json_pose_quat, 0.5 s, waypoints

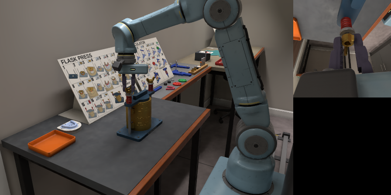R 499 87 198, -8 15 -99, -87 -49 0, 18. Camera 4 786 483, 47 -81 -35, -86 -51 0
{"arm": {"position": [0.499, 0.087, 0.198], "rotation": [0.044, -0.859, 0.505, 0.073], "gripper": 0.018}}

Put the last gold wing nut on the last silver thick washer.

{"arm": {"position": [0.499, 0.083, 0.198], "rotation": [0.061, -0.706, 0.703, 0.060], "gripper": 0.029}}
